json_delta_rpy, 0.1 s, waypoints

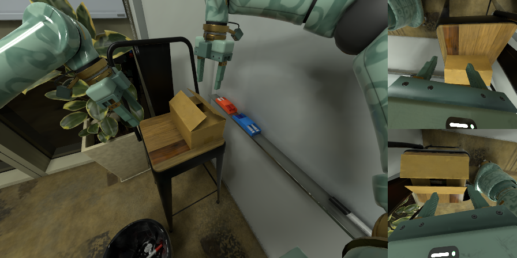R 614 -226 1020, -3 8 -100, -93 -37 0, 70. L 583 24 970, -5 -37 -93, 99 -15 0, 70. Base. Head -21 43. Camera 227 -29 1202, 68 -26 -68, -35 -94 0

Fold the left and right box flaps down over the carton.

{"done": true}
